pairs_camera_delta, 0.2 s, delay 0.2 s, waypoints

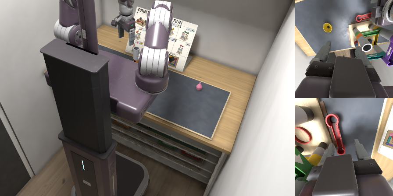R 56 -157 1602, -5 70 71, 43 -62 65, 65. L -114 -319 1464, -6 70 71, 65 57 -51, 80. Base. Camera 1111, 6 -70 -72

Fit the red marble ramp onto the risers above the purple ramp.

R: position x=-9 y=-1 z=+5 rotation rx=+0.2 ry=-0.1 rz=+0.2 grip=-1 | L: position x=-45 y=+25 z=+83 rotation rx=+0.6 ry=-0.3 rz=+0.2 | base forward=+0 left=+0 turn_left=+0.0
